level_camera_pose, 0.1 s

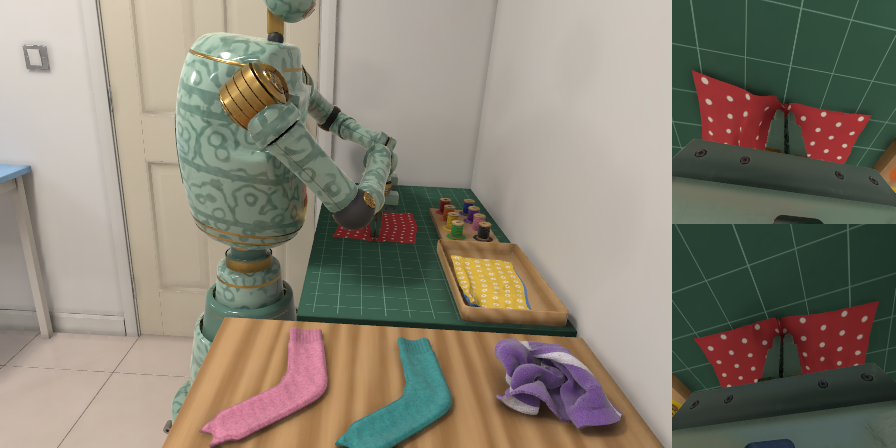R 131 508 1266, 0 100 0, -99 0 10, 2. L 153 508 1453, 0 100 0, 99 0 -10, 3. Base. Camera 521, 1 36 93, 100 -4 0
R533627566500600500401500510002 L538627613500600500599500490003 B500500500

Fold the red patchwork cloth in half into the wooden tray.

R533628566500600500401500510000 L538627613500600500599500490006
